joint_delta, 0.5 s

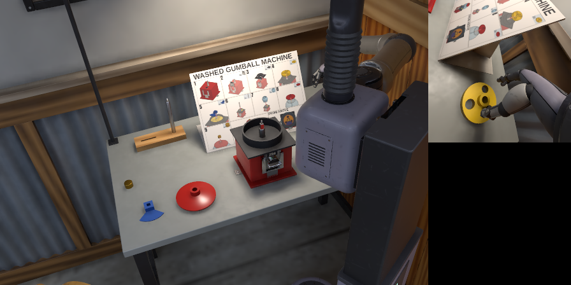R joints 83 91 71 60 -38 -49 -71, 388 -577 872, -1 1 -100, 96 29 0, 67, tips 12 0 105, 20 80 107, 5 79 105, -8 34 55. Torso joints 794. Base. Camera -290 686 1715, 58 -53 -61, -73 -67 -11

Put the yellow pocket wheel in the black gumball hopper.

R439421447413632586485502t500498500i500503499m500500500r500500500 B500500500
